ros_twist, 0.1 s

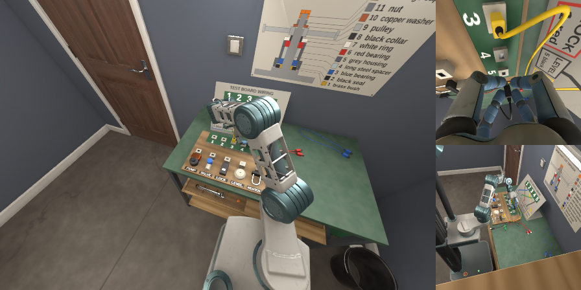R 552 181 99, 16 -55 -82, 61 -60 52, 21, tips 0 -19 156, 18 0 155, 0 21 156, -22 0 156. Base. Head 20 52. Camera 11 188 707, 58 21 -79, 33 -94 0

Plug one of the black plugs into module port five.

twist: {linear: {x: -0.004, y: -0.004, z: -0.047}, angular: {x: -0.16, y: -0.01, z: 0.04}}
gripper: {position: 0.018}
thumb: {thumb_x: 0.000, thumb_y: 0.000, thumb_z: 0.000}
index: {index_x: 0.000, index_y: 0.000, index_z: 0.000}
middle: {middle_x: 0.000, middle_y: 0.000, middle_z: 0.000}
ring: {ring_x: 0.000, ring_y: 0.000, ring_z: 0.000}
cmd_vel: {linear: {x: 0.000, y: 0.000}, angular: {z: 0.00}}
head: {pan: 0.00, tilt: 0.00}
